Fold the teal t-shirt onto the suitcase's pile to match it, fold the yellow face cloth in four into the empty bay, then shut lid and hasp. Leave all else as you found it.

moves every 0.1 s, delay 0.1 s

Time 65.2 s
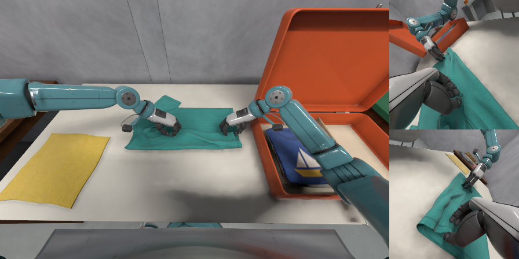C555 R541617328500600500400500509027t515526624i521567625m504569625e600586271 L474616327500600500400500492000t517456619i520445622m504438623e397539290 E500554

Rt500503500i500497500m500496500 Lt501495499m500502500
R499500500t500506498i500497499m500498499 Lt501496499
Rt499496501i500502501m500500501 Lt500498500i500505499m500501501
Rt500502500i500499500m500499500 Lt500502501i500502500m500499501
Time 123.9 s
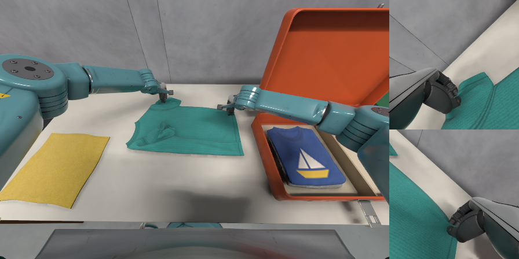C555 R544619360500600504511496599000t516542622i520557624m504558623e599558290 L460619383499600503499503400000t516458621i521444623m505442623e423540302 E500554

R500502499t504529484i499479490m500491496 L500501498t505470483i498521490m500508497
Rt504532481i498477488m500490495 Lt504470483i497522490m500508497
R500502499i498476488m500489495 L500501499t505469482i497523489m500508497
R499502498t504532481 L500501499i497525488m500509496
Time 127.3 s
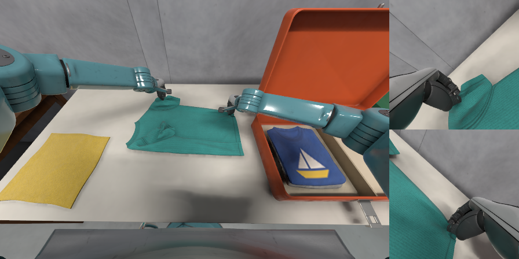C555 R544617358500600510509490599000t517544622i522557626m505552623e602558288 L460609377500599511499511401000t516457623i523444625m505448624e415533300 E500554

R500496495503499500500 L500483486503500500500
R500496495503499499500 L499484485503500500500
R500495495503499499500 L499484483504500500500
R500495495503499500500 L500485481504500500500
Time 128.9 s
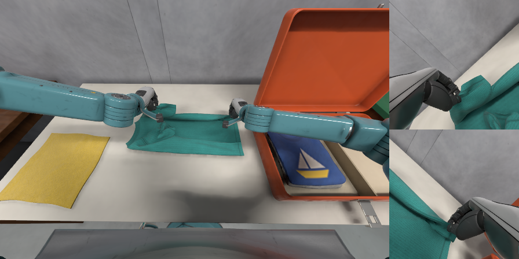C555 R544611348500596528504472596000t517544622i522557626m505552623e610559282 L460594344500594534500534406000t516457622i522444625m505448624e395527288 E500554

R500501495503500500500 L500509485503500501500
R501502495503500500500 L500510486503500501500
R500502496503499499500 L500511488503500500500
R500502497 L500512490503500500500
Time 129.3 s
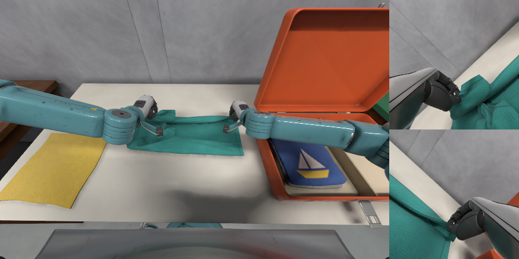C555 R544611346500595532503468595000t517544622i522557626m505552623e611560280 L460598338500592538499538408000t516457622i522444625m505447624e394531288 E500554

R500502498502499500500 L500512491503500500500e500516500
R500502498503499500500 L500511492503500500500e498518498
R500503498 L500510494503500500500e498516498
R500503498502499500500 L500510495502500500500e500512500
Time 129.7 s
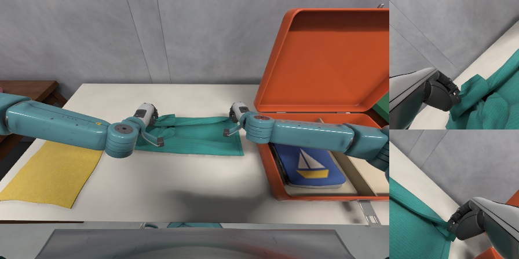C555 R544613346500593535501465593000t517545622i522557626m505552623e611562279 L460604335500590543500543410000t516457622i522444625m505447624e393539288 E500554

R500502499 L500509496502500500500e501508501
R500502499501500500500 L500508497
R500501499501500500500 L500505498501500500500
hold
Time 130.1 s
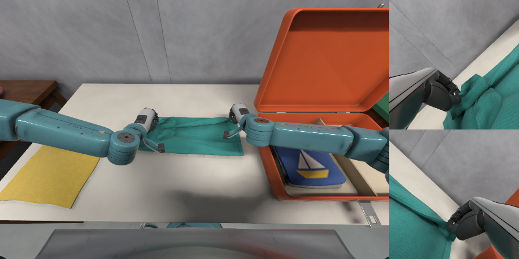C555 R544613345500593537501463593000t517545622i522557626m505552623e612562279 L460606333500589545500545411000t516457622i522444625m505447624e394542288 E500554

hold
R500501497501500500500
R501502494
R501503492502500500500 L500501500
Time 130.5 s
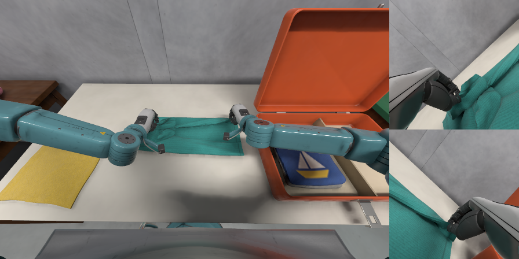C555 R544613344499592538501462592000t517545622i522557626m505552623e612563278 L460607333500589545500545411000t516457622i522444625m505447624e394542288 E500554

R501503493
R500502493502500500500
R500502494
R500502495502500500500 L500501499
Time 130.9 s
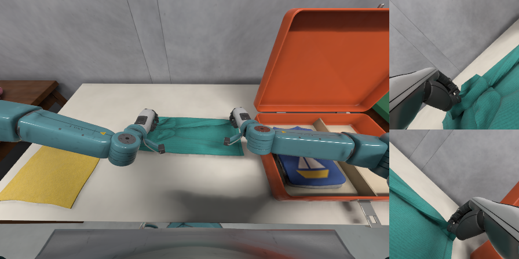C555 R544614341499591541501459591000t517545622i522557626m505552623e613564276 L460607333500589545500545411000t516457622i522444625m505447624e394542288 E500554

R500502496t504534479
R500501497501500500500t502526486i498477489m499494497
R500501498t499507497i499491496m499501500 L500501500
R500501499t498493501i500500499m499506502
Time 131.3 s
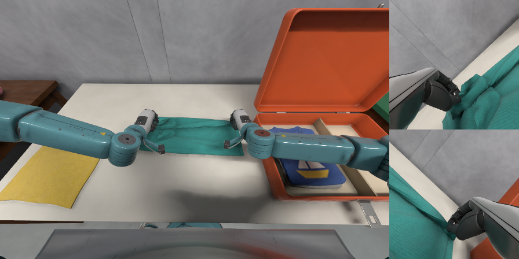C555 R544615340499591542501458591000t517544622i521557626m504552623e613565275 L460607333500589545500545411000t516457622i522444625m505447624e394543288 E500554

R500501499t498491502i500501500m500507503 L500501499
R500501499t498488502i500503500m500508502 L500501499
L500501499e497504498
Rt500497501m500502500 Le497505497
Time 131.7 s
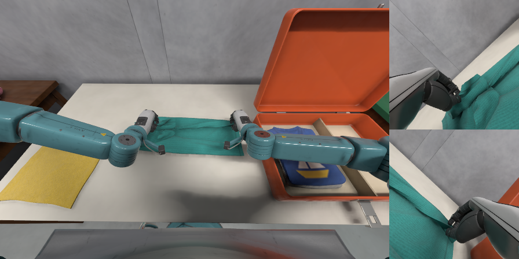C555 R544615339499591542501458591010t515534624i521559625m504560625e613565275 L460608333500589545500545411000t516457622i522444625m505447624e394543288 E500554

Rt500499500i500502500m500501500
R500500499m500501500
Rt500499500i500502500m500502500 L500501500
R500501499t500498500i500502500m500502500 L500502499
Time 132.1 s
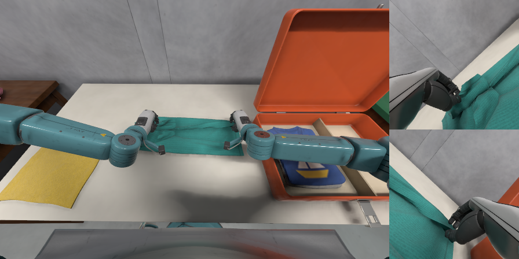C555 R544616339499591542501458591014t515532624i521561625m504562625e613566275 L460608333500589545500545411000t516457622i522444625m505447624e393544287 E500554

R500500499i500502500m500502500
R500500497 L500501499
R500500496t500499500
R500501494 L500501499
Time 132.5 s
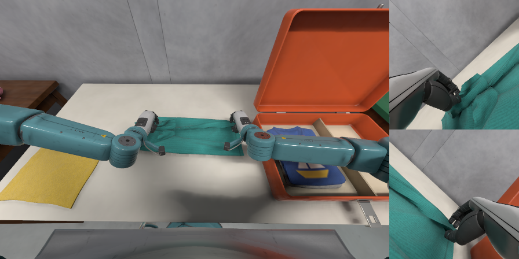C555 R544616338499591542501458591018t515530625i521563625m504564625e613566275 L460608332500589545500545411000t516457622i522444625m505447624e394545287 E500554

R501500492
R501500490 L500501500
R500500490t501499500i500501500m500501500 L500501500
R500501490e502499499 L500501499
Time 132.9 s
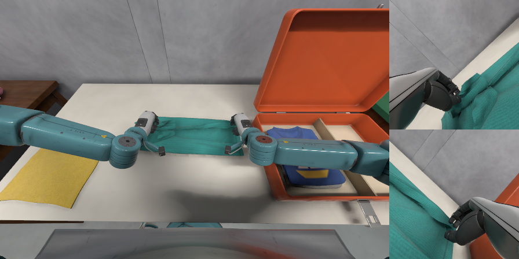C555 R545616335499591542501458591019t515530624i521564625m504564625e614566274 L459609332500589545500545411000t516457622i522444625m505447624e394545287 E500554

R500500490 L500501499
R499500492
R499500492t500498500i500502500m500501500 L500501500
R499498494498500500500
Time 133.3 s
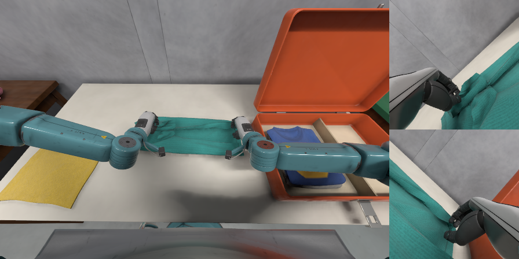C555 R544616331499591542501458591020t515529624i521565625m504565625e615566273 L459609332500589545500545411000t516457622i522444625m505447624e394545287 E500554

R499496495497500500500t500498500i500502500m500502500 L500501499
R499492496496500500500t500498500
R499489497496500500500t500498500i500502500m500502500
R499486497496500500500t500498500m500502500 L500501500
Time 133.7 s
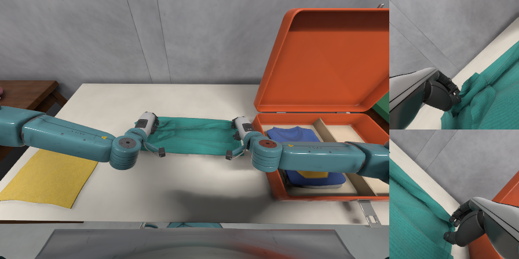C555 R544613328499593537501463593025t515526625i521567625m504567625e615565273 L459609332500589545500545411000t516457622i522444625m505447624e394546287 E500554

R499484497496500500500t500498500i500502500m500502500
R499483497495500500500t500498500i500502500m500502500
R500483498496500500500
R500489499
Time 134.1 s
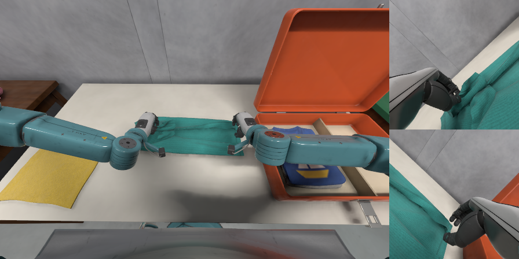C555 R544607327499595532501468595029t515525624i522569625m504569625e616562274 L459610332500589545500545411000t516457622i522444625m505447624e394546287 E500554

R500495500499500499500
hold
hold
hold
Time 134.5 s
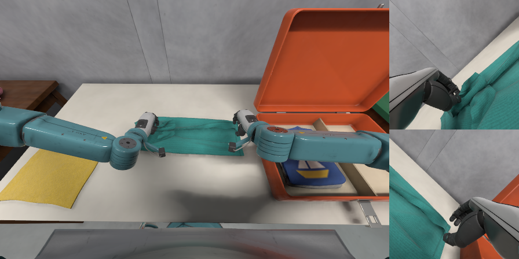C555 R544605327500595531501469595030t515524624i522570625m504569626e616560275 L459610332500589545500545411000t516457622i522444625m505447624e394546287 E500554

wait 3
L499501499
Lt504469483i497525488m500509495
L500502499t501486494i498512494m500502498
Lt500503501i499502499m500496501
L500501500t499511502i499495500m500492502
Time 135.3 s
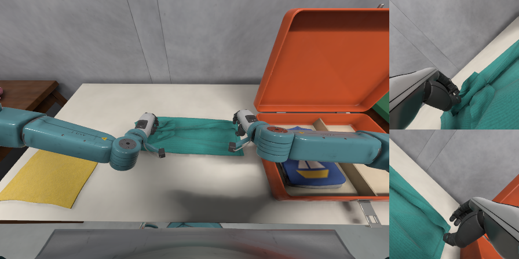C555 R544605327500595531501469595030t515524624i522570625m504569626e616560275 L459610331500589545500545411000t516457623i522443625m504446624e393546287 E500554

L500501500t499510502i499498500m500495501
L500501499t499513501i500493500m500492500
L500501498t500503500i500498500m500498500
Lt500504500i500495500m500495500
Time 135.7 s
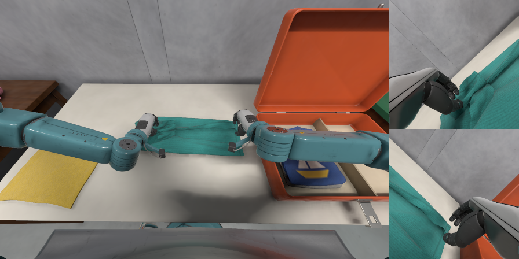C555 R544605327500595531501469595030t515524624i522570625m504569626e616560275 L459610331500589545500545411016t515469625i521439625m504438625e394546287 E500554

L500500498i500498500m500498500
L500500495499500500500t500503500i500497500m500497500
L499500491498500500500i500498500
L499500489498500500500
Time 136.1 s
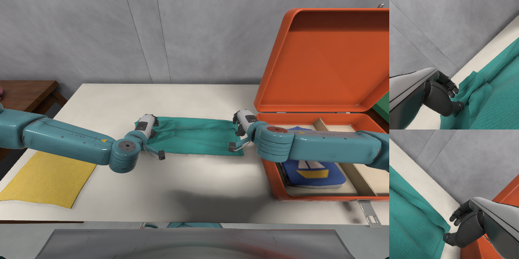C555 R544605327500595531501469595030t515524624i522570625m504569626e616560275 L459611329500590544500544410021t515471624i521435625m504435625e393547287 E500554

L499500489498500500500t500501500i500499500m500499500e499498500
Re500497502 L500500489498500500500i500499500m500499500
R500500500 L501499491498500500500t501502500i500498500m500498500
L501499494497501500500
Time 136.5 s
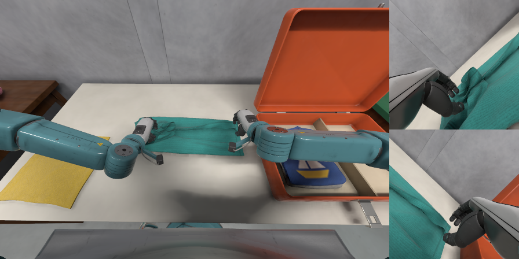C555 R544604327500595531501469595030t515524624i522570625m504569626e616560275 L459610325500591542500542409024t515472624i521434625m504434625e393546286 E500554

L501499497496503500500t500502500i500498500m500498500
L502496499494505501500t500502500
L503492501493506501500t500503500i500498500m500498500
L503488502493506501500t500502500m500498500
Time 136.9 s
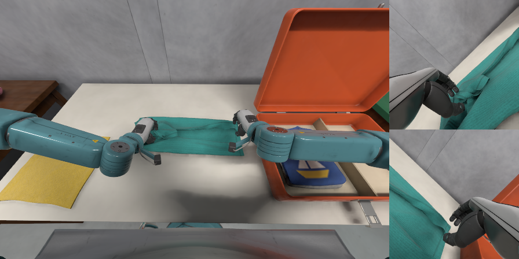C555 R544604327500595531501469595030t515524624i522570625m504569626e616560275 L460609323501594535494535407028t515475624i521432625m504432625e391544285 E500554

L502486502493506501500t500502500i500498500m500497500
L502484502492506501500t500502500i500498500m500498500
L503482503492506501500t500503500i500497500m500498500e494476495
L504480504493506500500t500502500e496476495
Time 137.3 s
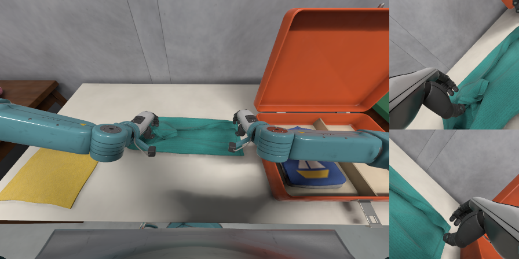C555 R544604327500595531501469595030t515524624i522570625m504569626e616560275 L461603324502597525486525404033t515477624i521429625m504429625e388536283 E500554

L504480504494506500500m500499500e498478495
L502487503496504500500
hold
hold
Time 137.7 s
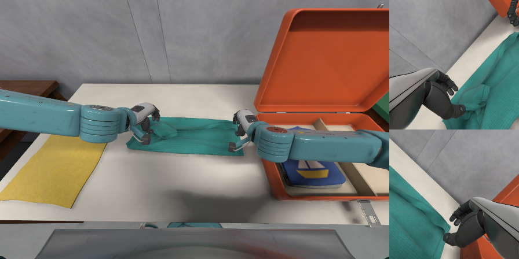C555 R544605327500595531501469595030t515524624i522570625m504569626e616560275 L462597325504598517479518404036t515479624i521427625m504428625e387528282 E500554

hold
R500499499500497500500t500499500m500501500 L503499501499502501500t500501500
R500499497499494500500t500498500i500501500m500502500 L506499502499504501500i500499500m500499500
R500499496498491499500 L509498502499506501500
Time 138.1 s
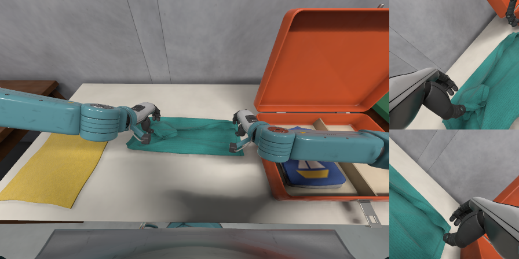C555 R544604327499595531498469595031t515524624i522570625m504570626e616559275 L463597325503599516477517404036t515479624i521427625m504428625e388527282 E500554

R500499495498490499500t500498500i500502500 L510498503499507501500t500501500i500499500m500498500
R500498494498488499500 L512497503499508501500m500499500
R500498494497487498500t500498500i500502500m500502500 L513497503498509501500t500502500i500499500m500499500
R500497494497486498500 L514497504498510501500
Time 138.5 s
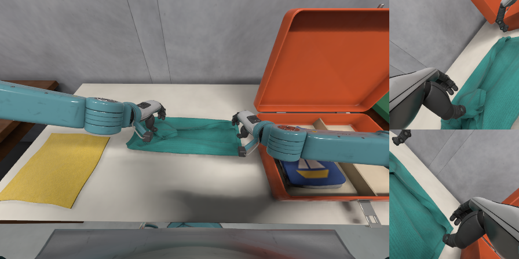C555 R543604324496596527482472594035t515522624i522572625m504571626e620556271 L468596326503599514466515407039t515480624i521426625m504426625e390526284 E500554

R500498493497485498500t500498500i500502500m500502500 L514496504498511501500t500502500i500498500m500498500
R500498492497483498500 L515496504498511501500i500499500
R500498492496483498500t501498500i500502500m500502500 L516496505498511501500t500502500i500498500m500498500e512489507
R500497492496483498500 L517496505498511501500i500499500e512487507
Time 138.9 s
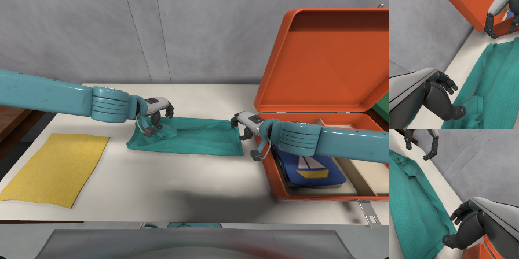C555 R543603321494597522460478589039t515520624i522574625m504574626e625551267 L474594328503599511452511413042t515482624i521425625m504424625e393523286 E500554

R500497492497483498500t500498500i500502500m500502500 L517496505498512501500t501502500i500498500m500499500e514488507
R500497492497482498500t500498500 L517496505498512501500i500499500
R500498492496482498500t500498500i500502500m500502500 L517497504498512502500t500502500i500498500m500499500
R499497493496483498500t500498500 L517497505498512502500t500501500i500499500m500499500
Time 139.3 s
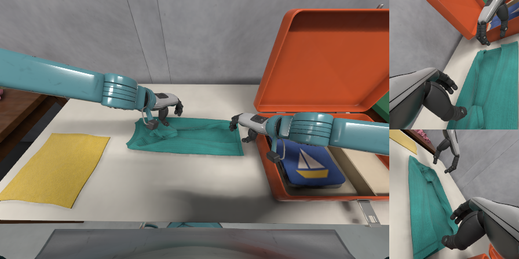C555 R543602317493599515438483576043t515518624i522576625m504576626e628546263 L481593330503600507437507422045t515483624i521423625m504423625e399518289 E500554

R499497493497483498500t500498500i499502500m500502500 L516496505498512501500t500502500i500499500m500498500
R499497493497483498500t500498500 L515496505498511501500t500501500i500499500
R500498493497484498500t500498500i500502500m501502500e499489503 L515496504498511501500t500502500
R499498493497485498500 L515496504499510501500t500501500i500499500m500499500e512500506
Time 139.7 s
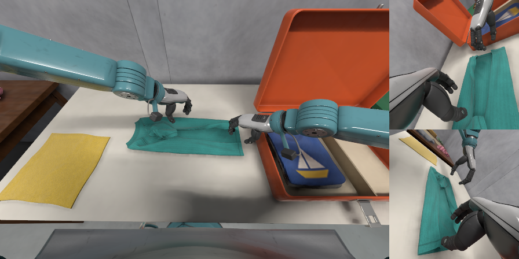C555 R543601314493599509420489559047t515516624i521578625m504578626e629542262 L488592331501600504425503434049t515485624i521422625m504421626e406513292 E500554

R499498494497487498500t500498500i500502500m500502500 L514497504499509501500t500501500i500499500e506509507
R499498494497488498500 L512498503498508501500i500499500
R500498495497489499500 L510498503498508501500t500501500i500499500m500499500
R500498496498490499500t500499500 L509498503499507501500i500499500
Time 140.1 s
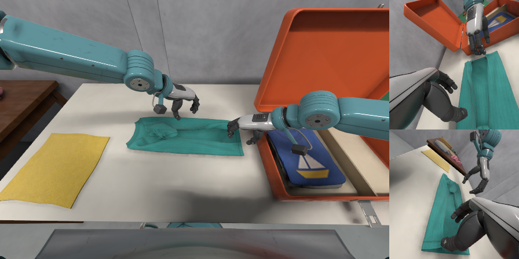C555 R542600311494600503410493543051t515514624i521580625m504580626e628539264 L494590333500600501417501445050t515486624i521421625m504421626e411513294 E500554

R499499497499492499500 L507498502500505500500
R499500497 L504499501500503500500
hold
hold
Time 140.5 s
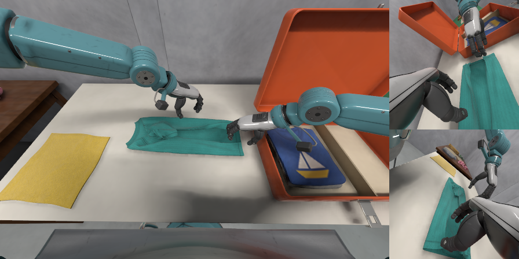C555 R542599310495600502407494535051t515514624i521580625m504580626e627538265 L496590333500600500413500451051t515486624i521420625m504420626e413514296 E500554

hold
R500501501500499500500 L507500501500501500500
R499502501500498500500 L514500503500502500500
R499503501500497500500 L519501504500503500500e516504507
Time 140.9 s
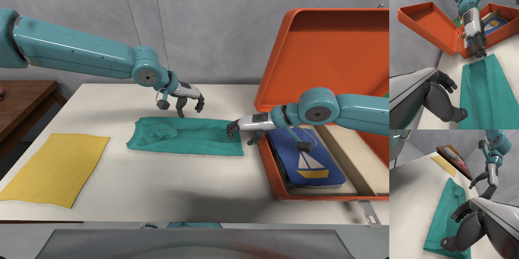C555 R542600310495600502406495534051t515514624i521580625m504580626e627539265 L498589334500600500413500451051t515486624i521420625m504420626e414515296 E500554

R498503501499497500500 L521502505500504499500e520504508
R498504501500497499500 L524503505500505499500
R498504501500496499500 L526504506500505499500
R498505501500496500500 L527505506501505499500
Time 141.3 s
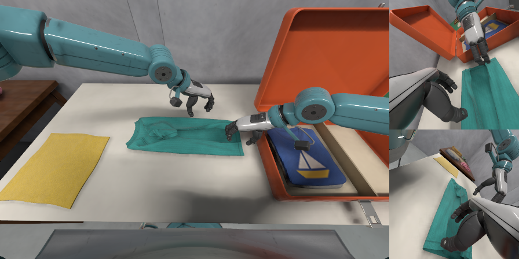C555 R541601310496600501404496529051t515514624i521580625m504580626e626539267 L509590336501600500409501458052t515486624i521420625m504420626e424518300 E500554

R498506501500496500500 L527507506501506500500
R498507501500495500500 L527508506500506500500
R498508501500495500500 L527509506500506499500
R498508501500495499500 L526511505501506499500
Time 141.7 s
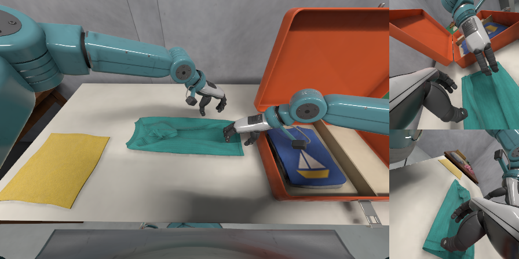C555 R541604310495600501403495523051t515514624i521580625m504580626e625540269 L519593338501600500406501465052t515486624i521420625m504420626e431523303 E500554

R498509501500495499500 L525512505501507499500
R499509501500495500500 L523513504501507499500e523519502
R499510500500495500500 L521514504500507499500e522518500
R499509500500496500500 L519514503500506499500
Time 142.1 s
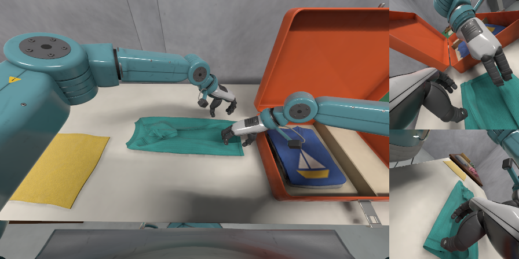C555 R540608311496600500401496516051t515514624i521580625m504580626e624542271 L529598340502600501403502474052t515486624i521420625m504420626e441532304 E500554

R499510500500496500500 L517515503501506499500
R500510500500497500500 L515515502501506499500
R500510500500497499500 L513515502501506499500e516525496
R500511500 L511517502500505500500e515527494
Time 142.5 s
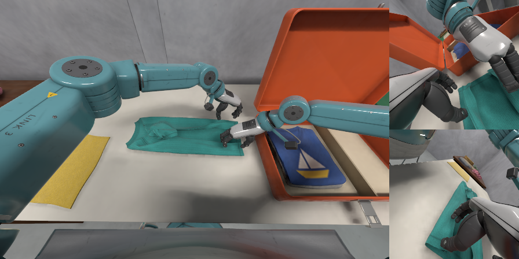C555 R540612311496600500401496511051t515514624i521580625m504580626e622544272 L536605341503600501401503484052t515486624i521420625m504420626e450541304 E500554

R500511500500498500500 L509520501500505500500e515526493
R500510500500498500500 L507520501500504500500
R499508500500498500500 L506519501501504500500
R499507499500498500500 L504517501501503500500
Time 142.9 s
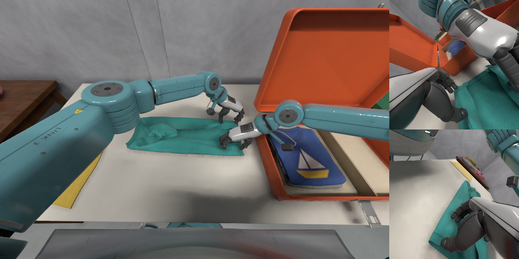C555 R540616311497600500400497507051t515514624i521580625m504580626e621546273 L540613342503600500401503490052t515486624i521420625m504420626e457551301 E500554

R500506500 L504514500500502500500
L502508500500501500500
hold
hold
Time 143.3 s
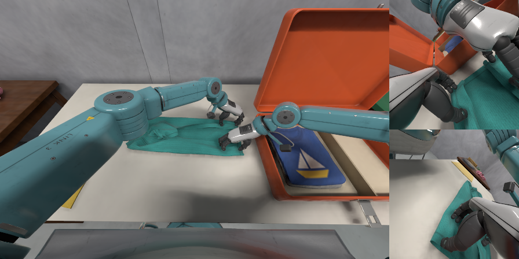C555 R539618311497600500400497506051t515514624i521580625m504580626e621547274 L541617342503600501400503493052t515487624i521420625m504420626e461555299 E500554

hold
R500502500t500501500m500499500 Lm500501500
R499502500t501508499i500495499m500497499 L498501500t501490499i500506499m500503499
R498502500t501520497i500488498m500493498e498497503 Lt502477496i499514498m500508498
R498501500t502532492i500480496m500489497 L498501500t503464490i499523495m500512497
R498501500t503536488i500475494m501486497 L498501500t503463487i499524493m501515496
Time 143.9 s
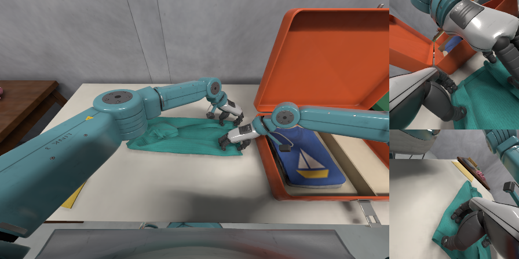C555 R539618311497600500400497506040t516521624i521575625m504577625e620547275 L541618342503600501400503493039t515479623i521426624m504423625e461555299 E500554

Rt502521492i500483496m501489498 L498501500t502480493i500515496m501511498
R498501500t501506499i499492499m500493500 L498500500t500496500i500507499m500506500
R498501500t500502500i499494499 L498500500t500500502i500505500m500502502
R498501500t500498502i500498500m500500501 L498500500t499504503i500501501m500499502
